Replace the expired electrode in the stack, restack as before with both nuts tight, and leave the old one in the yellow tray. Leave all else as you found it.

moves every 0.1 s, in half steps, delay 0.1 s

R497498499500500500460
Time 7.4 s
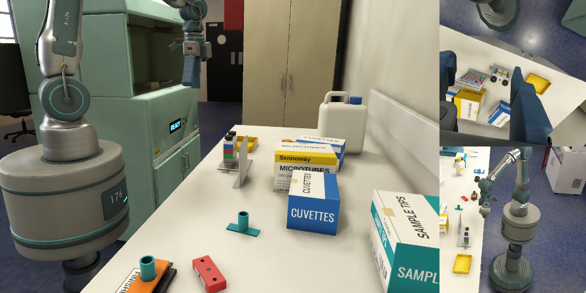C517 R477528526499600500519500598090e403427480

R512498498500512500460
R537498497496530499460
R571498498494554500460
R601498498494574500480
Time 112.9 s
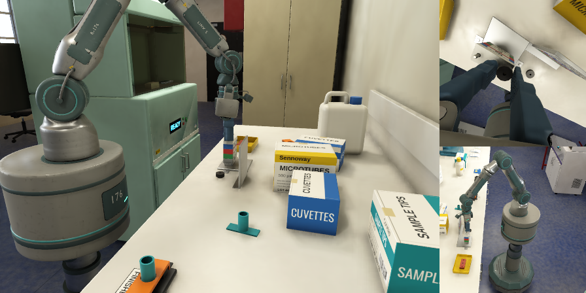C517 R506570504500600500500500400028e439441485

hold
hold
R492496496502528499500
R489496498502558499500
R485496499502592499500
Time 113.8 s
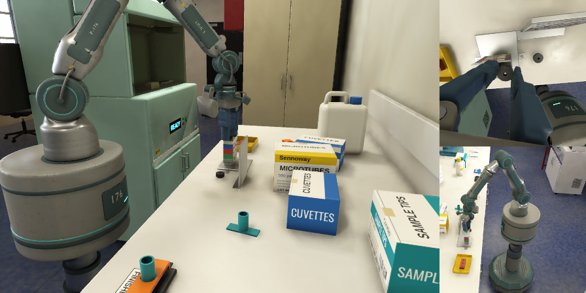C517 R504570505500600499431500428028e438440485

R491496512502630499500
R494496513502630499500
R498496511504630499500
R501496510504630499500
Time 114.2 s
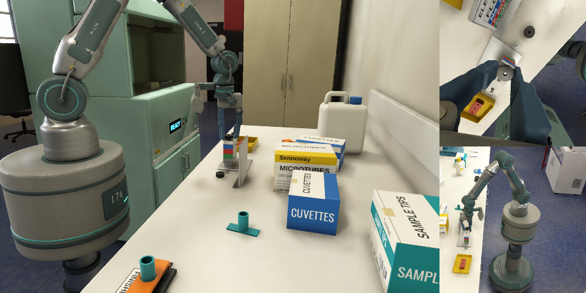C517 R503570508500600499400500507028e437440487

R503496509502630499500
R506496506502630499500
R508496506502630499500
R509496501502630499500
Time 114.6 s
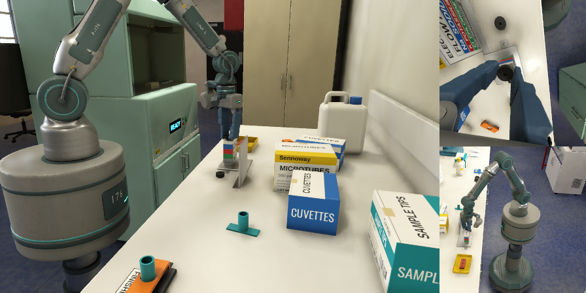C517 R504570510500600500442500581028e438441488

R510496499502630499500
R511496496502630499500
R510496492502630499500
R509496488502630499500
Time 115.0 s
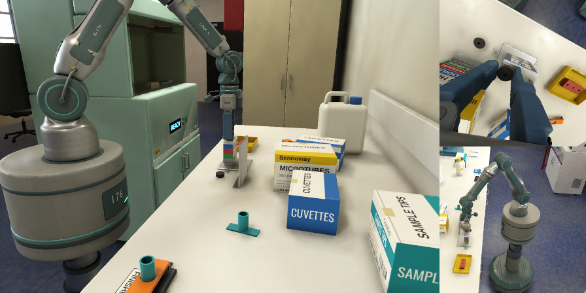C517 R507570511500600500525500597028e440442488

R508496487500630500500
R505496483500630500500
R502496482500630500500
R498496482500630500500
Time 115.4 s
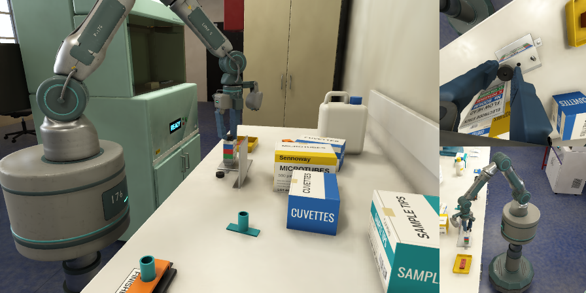C517 R509570509500600500591500542028e441443487

R495496480500630500500
R491496482500628500500
R490496482500624500500
R489496487500606500500
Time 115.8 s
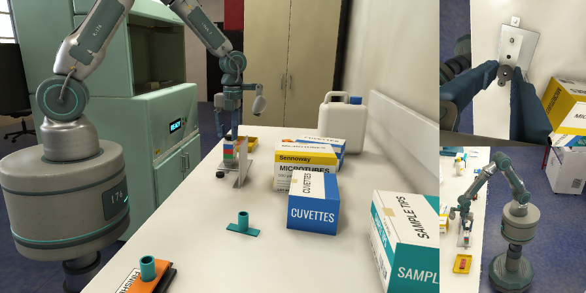C517 R509570506500600500590500456028e441442486

R488496489500582500510
R491496493500546500500
R494496496500518500500
R497498499500504500500
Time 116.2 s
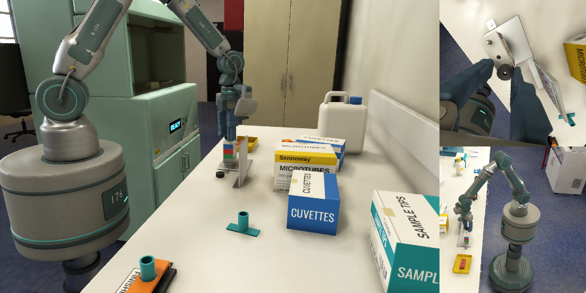C517 R508570504500600500551500414038e440441485

R500498500500496500500
R504498499500472500500
R508496499500444500500
R510498503500412500500
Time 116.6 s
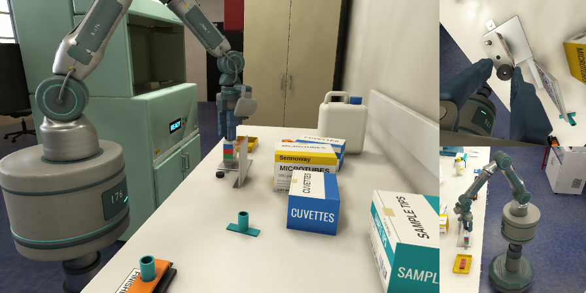C517 R508570504500600500555500417038e440442485

R508498510500388500500
R505498515500376500500
R502496518499372498500
R498496518499372498500
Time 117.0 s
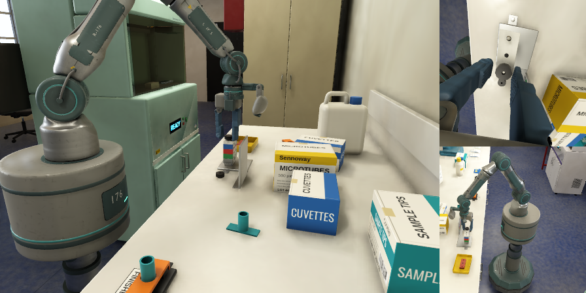C517 R510570506500600500599500483038e442443487

R491496518500374500500
R489498517500374500500
R486498514500372500500
R482498510500372500500
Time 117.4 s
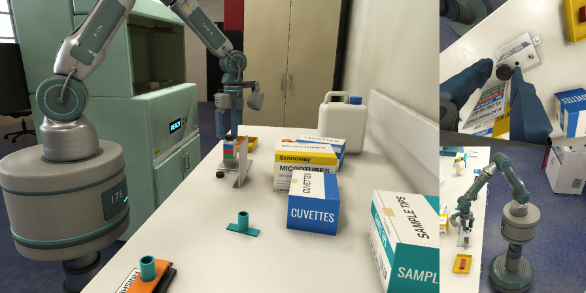C517 R509570510500600500576500565038e441443488

R481496507500374500500
R480496503500374500500
R478498499500374500500
R476498493500372500500
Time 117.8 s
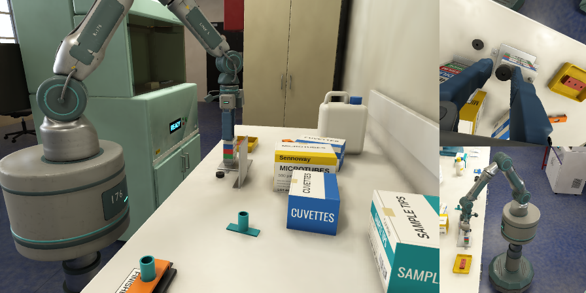C517 R507570512500600500509500600038e440442489

R480498490500372500500
R483496487500372500500
R486498484498374501500
R489498481498374501500
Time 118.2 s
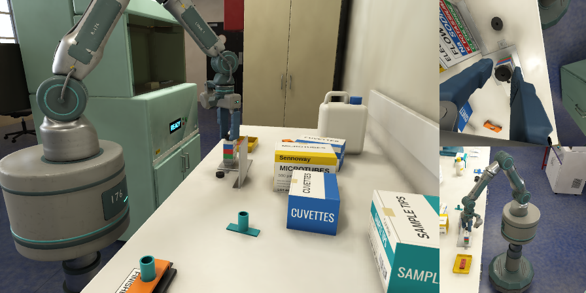C517 R503570510500600500429500570038e437440488

R491498480498374501500
R496496478500372500500
R501496478500372500500
R505496479500372500500
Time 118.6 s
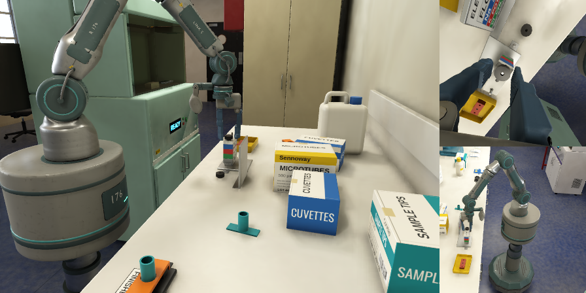C517 R502570506500600500402500479038e437439485

R509498482499374498500
R512498485499374498500
R514498491497376499500
R514496497497394499500
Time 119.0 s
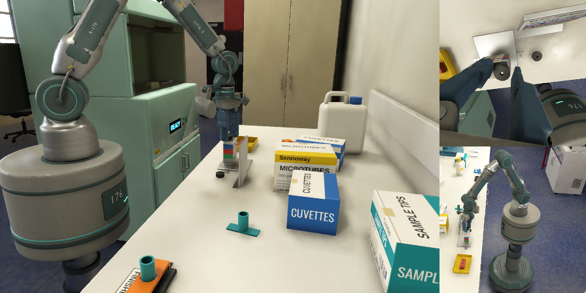C517 R503570503500600501444501417038e437440484

R509498501500420500481
R503498503500454500500
hold
hold
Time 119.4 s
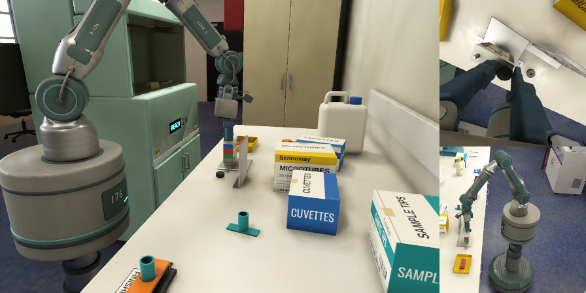C517 R506570504500600500499500400029e439441485

hold
hold
R494496496500528500500
R490496497500558500500
R487496498502592499500
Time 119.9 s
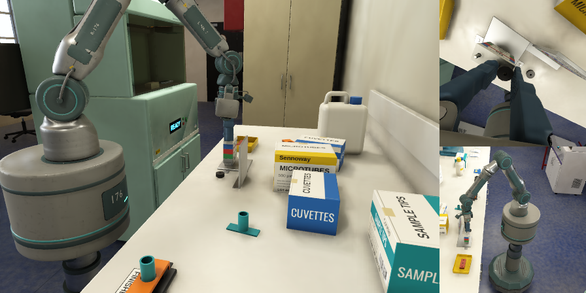C517 R506570504500600500489500401028e439441485

R484496502502614499500
R485496505502626499500
R486496507502630499500
R489496510502630499500
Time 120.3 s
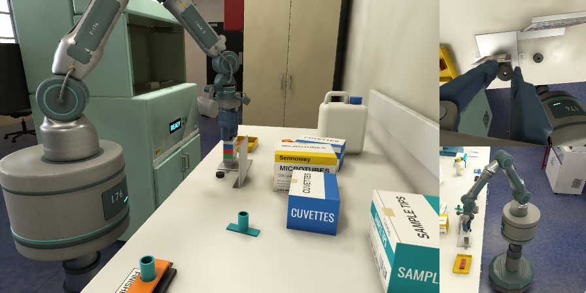C517 R503570505500600500423500436028e437440486

R491496512502630499500
R496496512502630499500
R498496511502630499500
R501496510502630499500
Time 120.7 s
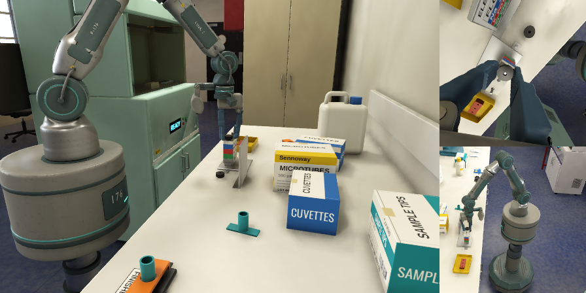C517 R503570508500600499400500507028e437440487

R503496509502630499500
R506496506501630497500
R508496504501630497500
R511496500502630499500
